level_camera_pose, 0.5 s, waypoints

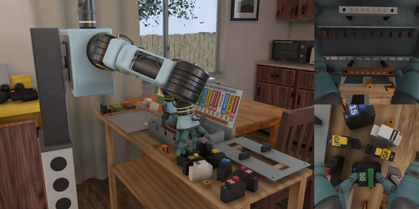R 124 434 951, 17 97 -19, -74 0 -67, 112, tips 19 -92 115, 19 92 115, -19 27 131, -19 -27 131. L 73 434 1195, 12 99 8, 52 0 -86, 112, tips 19 92 115, 19 -92 115, -19 -67 131, -19 74 127. Base. Camera 497, 0 26 96, 100 2 0
R531608488517597481426500433112t500500500i500500500m500500500r500500500 L518608549512599508552500414112t500500500i500500500m500500500r500500500 B500500500

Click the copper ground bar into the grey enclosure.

Rt500500499i500499500m500482495r500518495 L518611549512599507553500415112m500515505r500488505
